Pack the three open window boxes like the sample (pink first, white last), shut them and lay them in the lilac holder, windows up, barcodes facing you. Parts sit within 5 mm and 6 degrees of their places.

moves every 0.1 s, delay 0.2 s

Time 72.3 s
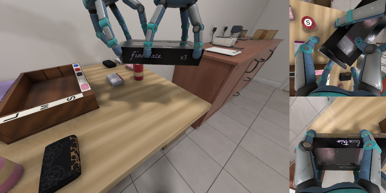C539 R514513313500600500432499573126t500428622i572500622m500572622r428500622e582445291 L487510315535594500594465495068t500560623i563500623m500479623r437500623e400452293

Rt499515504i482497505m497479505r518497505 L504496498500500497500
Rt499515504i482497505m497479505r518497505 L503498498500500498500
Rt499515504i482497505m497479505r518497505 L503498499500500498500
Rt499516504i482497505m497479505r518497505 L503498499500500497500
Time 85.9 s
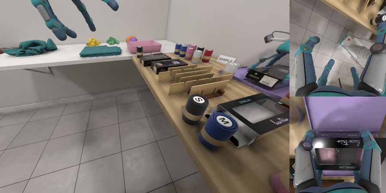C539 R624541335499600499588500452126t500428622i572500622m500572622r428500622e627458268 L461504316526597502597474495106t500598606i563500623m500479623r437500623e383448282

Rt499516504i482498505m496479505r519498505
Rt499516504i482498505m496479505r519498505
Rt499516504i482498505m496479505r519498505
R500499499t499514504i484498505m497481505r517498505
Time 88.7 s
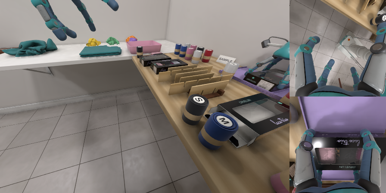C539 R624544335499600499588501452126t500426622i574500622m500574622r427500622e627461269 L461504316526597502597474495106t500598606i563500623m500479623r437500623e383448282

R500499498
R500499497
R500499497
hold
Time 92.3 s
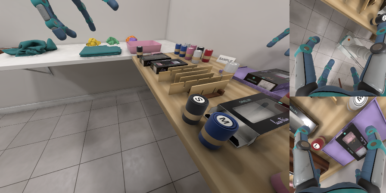C539 R612517320500600499594500535126t500417617i583500617m500584617r417500617e634445254 L461504316526597502597474495106t500598606i563500623m500479623r437500623e383448282

R483503487499466500500
R483503487499466500500e500498499
R483503487500466500500
R484503487500466500500
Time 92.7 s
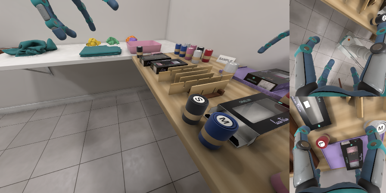C539 R604519314500600499564501577126t500417617i583500617m500584617r417500617e635445252 L461503316526597502597474495106t500598606i563500623m500479623r437500623e383448282

R484503486500466500500
R483503487500466500500
R483503487500466500500
R483503487500466500500
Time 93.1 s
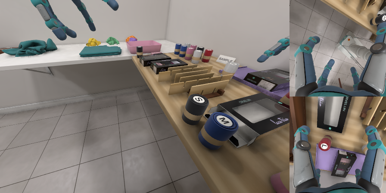C539 R597521308500600499517500598126t500417617i583500617m500584617r417500617e636445251 L461504316526597502597474495106t500598606i563500623m500479623r437500623e383448282

R483503487500467500500e498497502
R483503487499467500500
R483503487499466500500
R483504487500466500500
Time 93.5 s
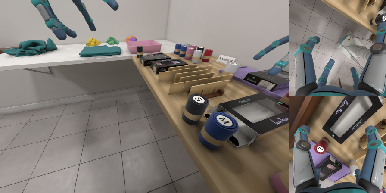C539 R590523303500600500467500594126t500417617i583500617m500584617r417500617e635445252 L461503316526597502597474495106t500598606i563500623m500479623r437500623e383448282

R484504487500466500500
R484509487500468500500
R486516489500471500500
R491521492500481500500
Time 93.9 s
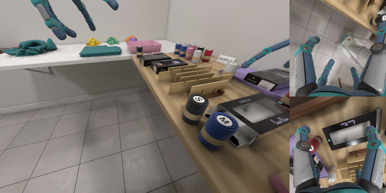C539 R583525298500600500424500566126t500417617i583500617m500584617r417500617e635446253 L461503316526597502597474495106t500598606i563500623m500479623r437500623e383448282

R496521496500492500500
R499513498500498500500
hold
hold
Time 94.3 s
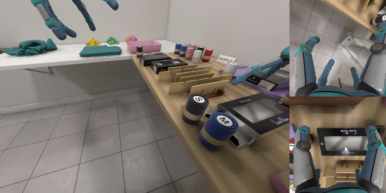C539 R579534295500600500411500546126t500417617i583500617m500584617r417500617e634450257 L461503316526597502597474495106t500598606i563500623m500479623r437500623e383448282

hold
R498506495
R497514491
R498519493e499507505
R499520497e496508508
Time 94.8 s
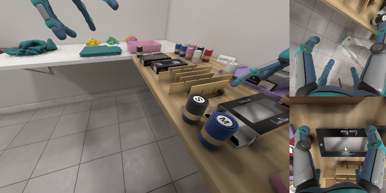C539 R579535294500600500411500546126t500417617i583500617m500584617r417500617e634451257 L461503316526597502597474495106t500598606i563500623m500479623r437500623e383448282

R500518499
R500514499
R500507499
hold
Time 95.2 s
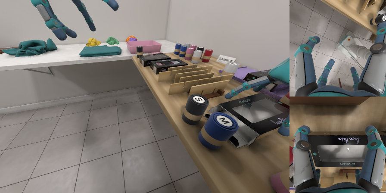C539 R578544292500600500411500546126t500417617i583500617m500584617r417500617e633455260 L461504316526597502597474495106t500598606i563500623m500479623r437500623e383448282

hold
hold
Rt500507505i493500505m500491506r507500505
Rt500511507i490500507m500488507r511500507
Rt500511506i489500506m500487506r511500506
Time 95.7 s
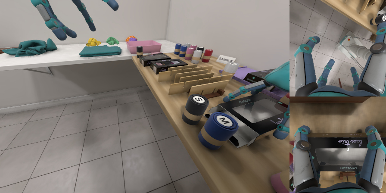C539 R578546292500600500411500546126t500417617i583500617m500584617r417500617e632456261 L461504316526597502597474495106t500598606i563500623m500479623r437500623e383448282

Rt500509502i499500500m500497501r509500503
Rt500503501i489500504m500490504r509500504
Rt500508502i479500506m500480506r519500505
Rt500514504i470500507m500470507r527500506
Ri473500506m500473506r526500506
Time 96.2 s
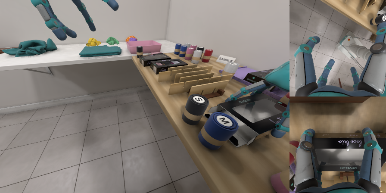C539 R578546292500600500411500546126t500425621i577500621m500575621r424500621e632456261 L461504316526597502597474495106t500598606i563500623m500479623r437500623e383448282

Rt500515504i475500506r522500505
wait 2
R500488500
R500476500
R499463499
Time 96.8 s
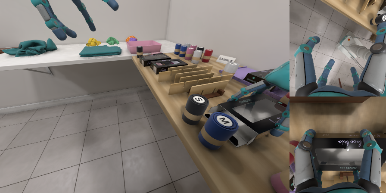C539 R578546292500600500411500546126t500427622i573500622m500572622r428500622e633456261 L461504316526597502597474495106t500598606i563500623m500479623r437500623e383448282

R497456500500501500500
R489454503500503501500
R479458507500506501500
R467469512500509501500i475499506m501477505r521499505e479486523
